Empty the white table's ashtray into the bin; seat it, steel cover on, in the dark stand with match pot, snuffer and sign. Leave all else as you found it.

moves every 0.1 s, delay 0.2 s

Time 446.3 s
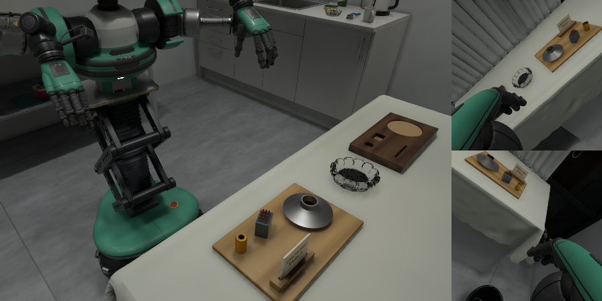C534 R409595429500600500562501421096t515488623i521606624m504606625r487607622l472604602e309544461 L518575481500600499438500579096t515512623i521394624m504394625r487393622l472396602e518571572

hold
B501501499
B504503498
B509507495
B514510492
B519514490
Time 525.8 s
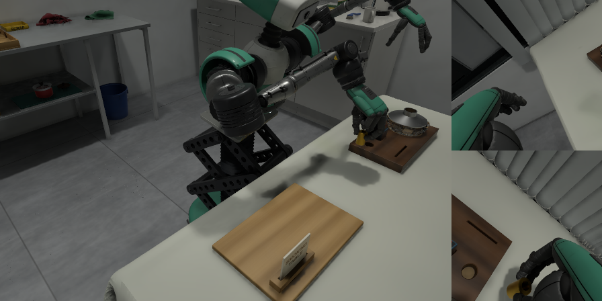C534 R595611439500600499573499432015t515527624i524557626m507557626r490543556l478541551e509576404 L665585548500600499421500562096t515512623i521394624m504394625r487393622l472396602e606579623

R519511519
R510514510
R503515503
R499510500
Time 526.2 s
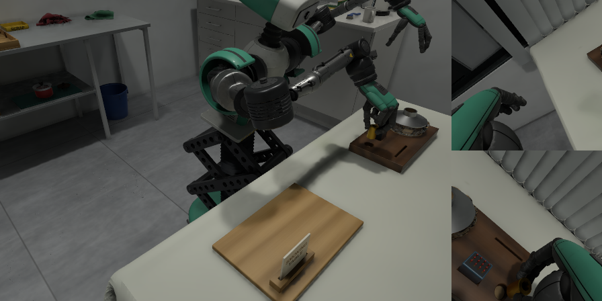C534 R606614449500600499576499435015t515527624i524557626m507557626r490543556l478541551e523575408 L665585548500600499421500562096t515512623i521394624m504394625r487393622l472396602e606579623

hold
hold
hold
R499500501
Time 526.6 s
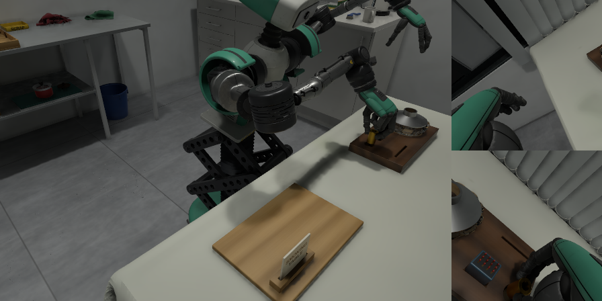C534 R607618450500600499576499435015t515527624i524557626m507557626r490543556l478541551e525577408 L665585548500600499421500562096t515512623i521394624m504394625r487393622l472396602e606579623

R498502501
R498503501499500499500
R499504501
R500504501
R500505500
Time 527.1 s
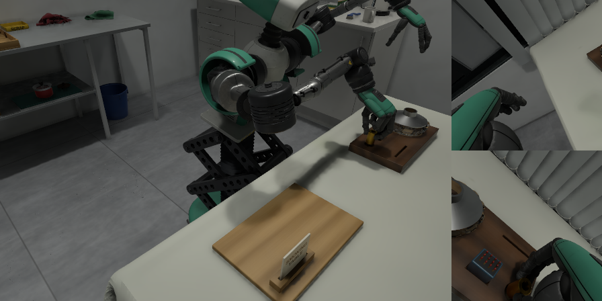C534 R607619450501600498576498435015t515527624i524557626m507557626r490543556l478541551e524577408 L665585548500600499421500562096t515512623i521394624m504394625r487393622l472396602e606579623

R500505500
R500505500
R500504500
R500504500t503523493l500501500
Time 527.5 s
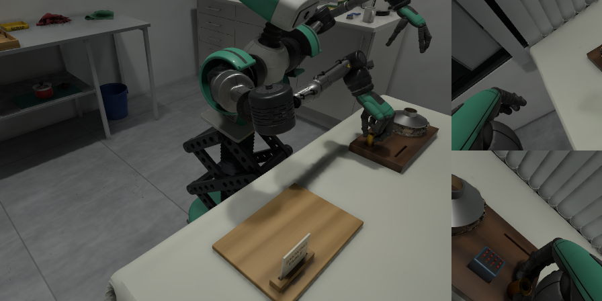C534 R607621450501600498576498435015t515527624i524557626m507557626r490543556l478541551e524578408 L665585548500600499421500562096t515512623i521394624m504394625r487393622l472396602e606579623

R499503500
R499502501
hold
hold
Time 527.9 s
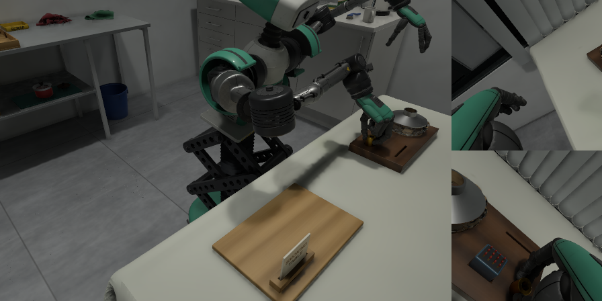C534 R607623450501600498576498435015t515527624i524557626m507557626r490543556l478542551e524579407 L665585548500600499421500562096t515512623i521394624m504394625r487393622l472396602e606579623

R500499500
Rt501512497i499495498m499494497
Rt500501500i500499500m500499500
Rt500499500i500501500m500501500
Rt500499500i500502500m500502500
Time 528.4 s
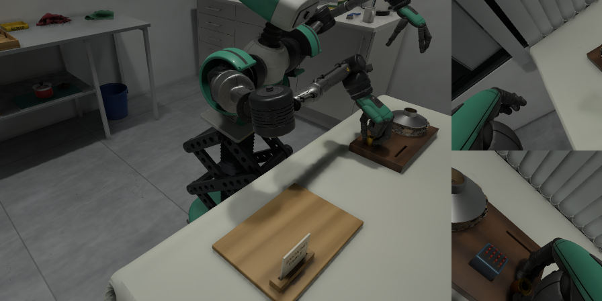C534 R607623450501600498576498435016t515527624i524557626m507557626r490543556l478542551e525579407 L665585548500600499421500562096t515512623i521394624m504394625r487393622l472396602e606579623

Rt500498500i500502500m500502500
Rt500498500i500503500m500503500
Rt500493500i500511500m500512499r500498503l501498502
Rt500489499i500516499m500516499r500497504l500499503
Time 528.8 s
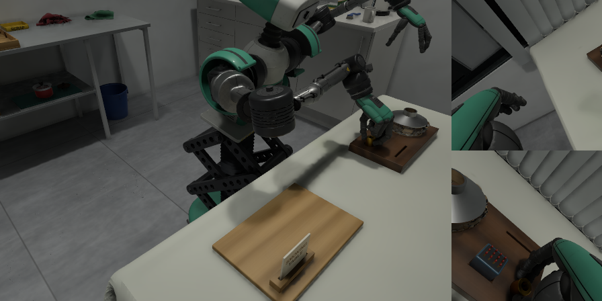C534 R607623450501600498576498435020t515524625i524559626m507560626r490543556l478542551e525579408 L665585548500600499421500562096t515512623i521394624m504394625r487393622l472396602e606579623

Rt500489500i500516500m500515500r500498507l501498505
Rt500495500l500499503
Rt500501500r500499503
Rr500500502l500500502
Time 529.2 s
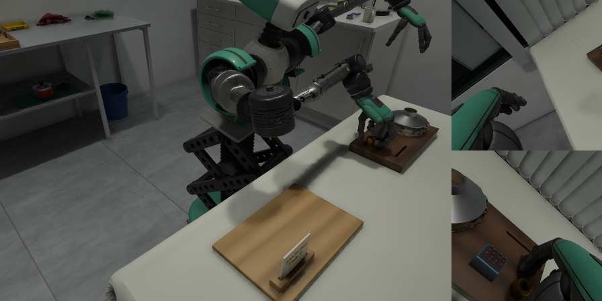C534 R607623450501600498576498435045t515514624i524574625m507575625r490540560l478540554e525579408 L665585548500600499421500562096t515512623i521394624m504394625r487393622l472396602e606579623

Rr500500502
Rr500500502
Rr500500502l501500502
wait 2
Rl500499501
R500493500e499493501
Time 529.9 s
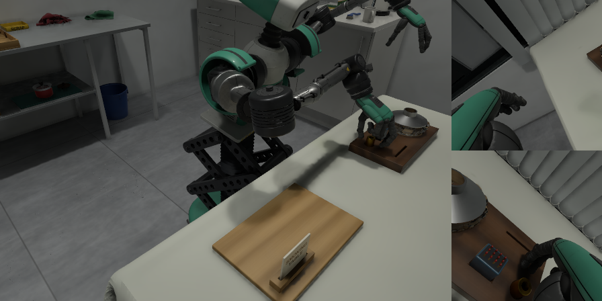C534 R607623450501600498576498435048t515515624i524579626m507578626r490540566l479540559e525579408 L665585548500600499421500562096t515512623i521394624m504394625r487393622l472396602e606579623

R500482500
R497472496
R491467489
R483470476t500503500i499497499m499498499
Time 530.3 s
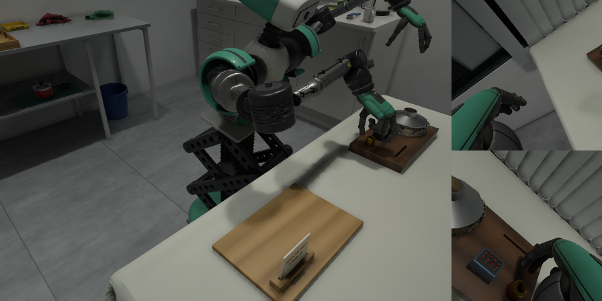C534 R606619450501600498576498435048t515515624i524579626m507578626r490540566l479539560e524577408 L665585548500600499421500562096t515512623i521394624m504394625r487393622l472396602e606580623

R475479463501501500500t500507500i499495499m499496499r500500498l500501498
R469488454t500501500i500499500m500499500r500500499l501500500e448506488
R466493451t500505500i500497500m500497500l501500499e445507492
R466495451500501500500t500499500i500499500m500499500r500500501l500500501
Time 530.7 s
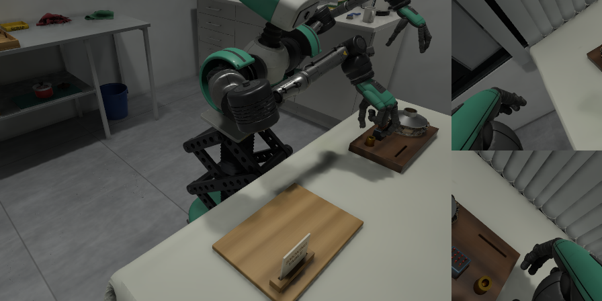C534 R599608439501600498576498435041t515519624i523575625m506576625r490540565l478539559e514575405 L665585548500600499421500562096t515512623i521394624m504394625r487393622l472396602e606580623

R466497451500502501500t500503500i500498500m500498500
R466496451500502501500t500499500m500499500
R466496451t500504500i500498500m500498500
R466496451500501500500t500501500
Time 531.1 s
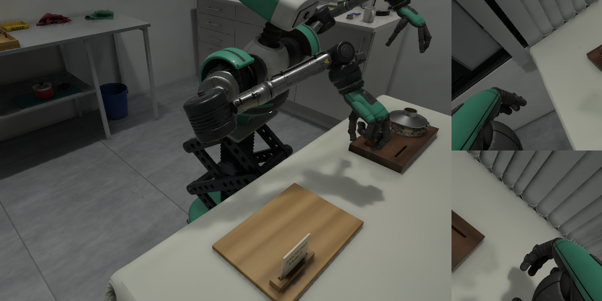C534 R584606419501600499574499433039t515521624i523574625m506574625r490540566l478539559e491580403 L665585548500600499421500562096t515512623i521394624m504394625r487393622l472396602e606579623

R466496451500502500500t500504500i500498500m500498500
R466497451t499500500
R467497451t500503500i500498500
R467497451500501500500t500501500m500498500
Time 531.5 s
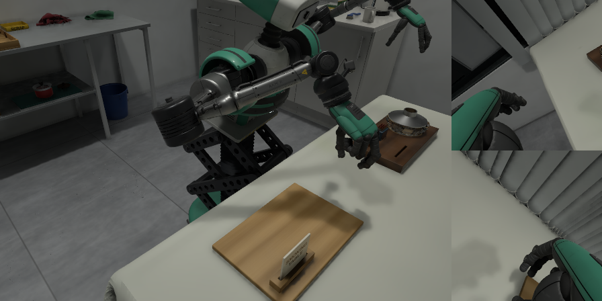C534 R568605396500600499573499432034t515523624i523572625m506572625r490540566l478539560e470587408 L665585548500600499421500562096t515512623i521394624m504394625r487393622l472396602e606579623

R466496451500502500500t500504500i500498500
R466496451t500501500
R466497451500502500500t500503500i500498500m500499500
R467497452t501508498i500496499m500496499r500500498l501500498
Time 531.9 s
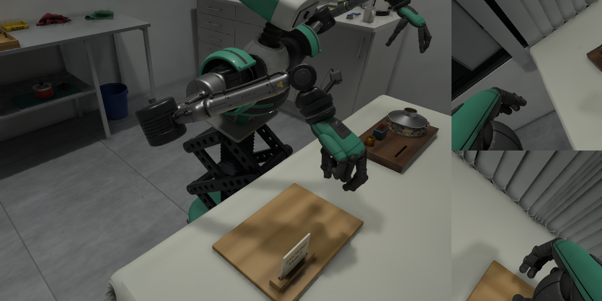C534 R556603378500600500572500431030t515525624i523570625m506570625r490540566l478539560e462589412 L665585548500600499421500562096t515512623i521394624m504394625r487393622l472396602e606579623

R467496452t500501500i500499500m500499500r499500500l501500500
R468497455499501501500t500504499i500498500m500498500r500500499l500500499
R471499459499502501500t499496501i500500501r500500501l500500501
R476503466t500501500i500499500
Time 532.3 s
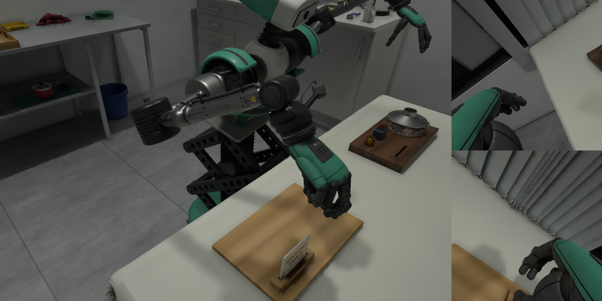C534 R542602358500600501571500430023t516530624i523567625m506568625r490540565l479539559e459590414 L665585548500600499421500562096t515512623i521394624m504394625r487393622l472396602e606579623

R483508475t500497501
R490509485
R495505494
R499501499
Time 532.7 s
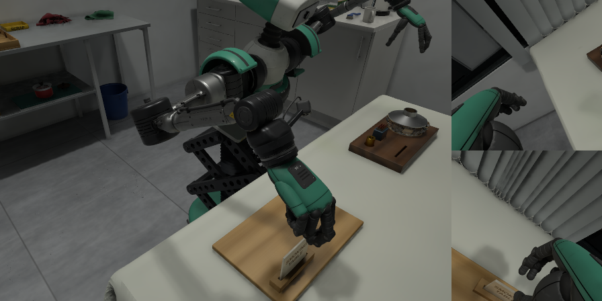C534 R533604346499600500570501429023t515528624i523566625m506567625r490540566l479539559e459590414 L665585548500600499421500562096t515512623i521394624m504394625r487393622l472396602e606579623

hold
hold
hold
R499508502500500499500t500501500i500499500m500498500
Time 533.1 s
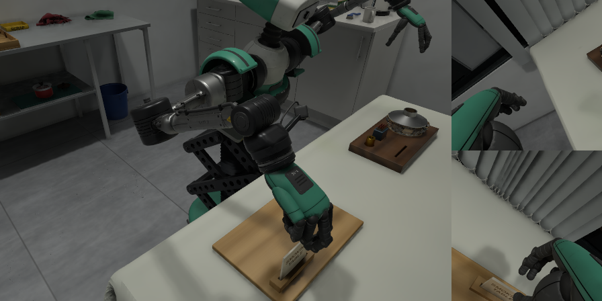C534 R533605345499600500570500429025t515527625i523566625m506567625r490540566l479539559e458590414 L665585548500600499421500562096t515512623i521394624m504394625r487393622l472396602e606579623

R499516503t500505499m500499500
R499520503t500503500
R499519502t500503499
R499516501t500508498i500496499m500496499r500500498l500500499
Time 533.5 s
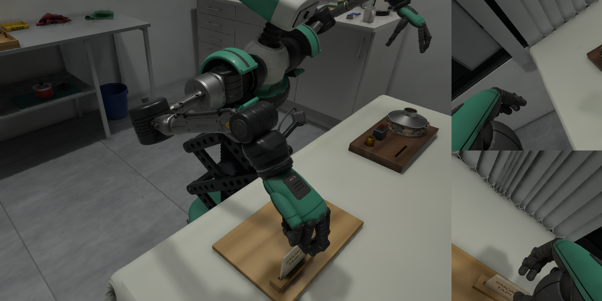C534 R533609346500600500570500429021t515530624i523566625m506566625r490540566l479539559e457590416 L665585548500600499421500562096t515512623i521394624m504394625r487393622l472396602e606579623

R500512500t500501500i500497500m500496500r500500501l501500500
R500507500t500505499m500498499r500500499l500500499
Rt500497501i500501501m500500501r500500501l500500501
Rt500502500i500499500m500499500
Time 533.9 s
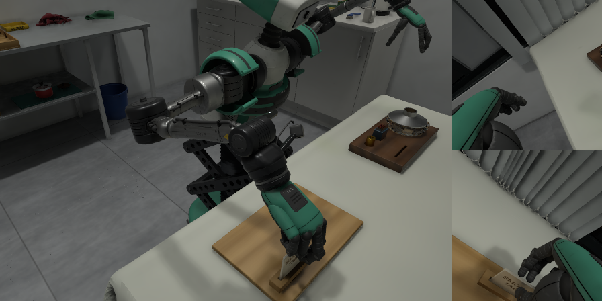C534 R533616346500600500570500429014t515534623i523563625m506563625r490540566l479539559e455591417 L665585548500600499421500562096t515512623i521394624m504394625r487393622l472396602e606579623

Rt501507498i499496499m500496499r500501498l500500498
Rt500502501i500495500m500497501r500500501l501500500
Rt499501501m500497501r500500501
Ri501497501m500497501
